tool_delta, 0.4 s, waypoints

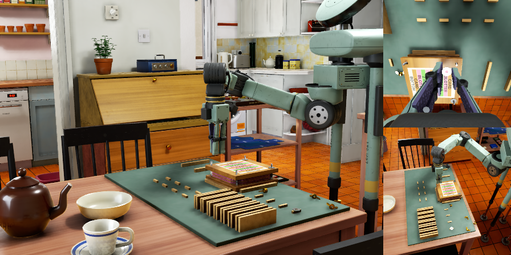R 74 320 1495, 0 100 -1, -52 1 85, 18. Base. Camera 1199, 0 16 99, 100 2 0

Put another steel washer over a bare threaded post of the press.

R501525498499500500495 B500500500
